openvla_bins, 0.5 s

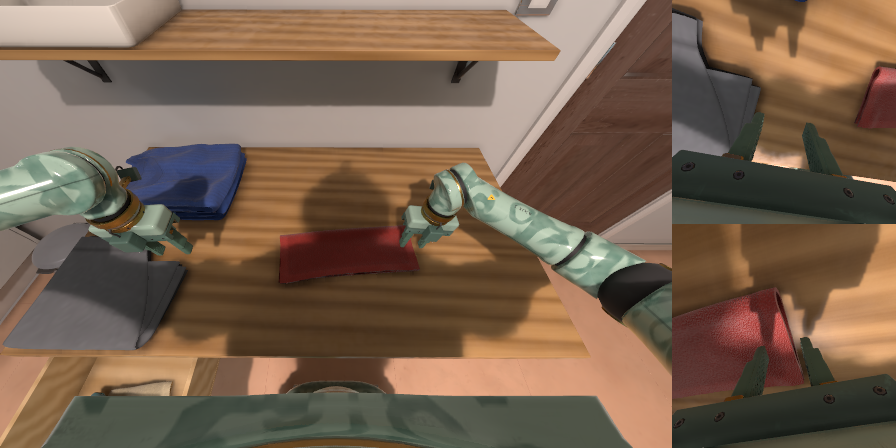R 200 48 635, -15 57 81, 99 8 13, 41. L -335 50 498, 6 51 86, 100 -5 -4, 49. Base. Head 0 54. Camera 1337, 0 -58 -81

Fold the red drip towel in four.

128 132 135 128 128 128 95 128 128 128 128 128 128 113 128 128 128 128 128
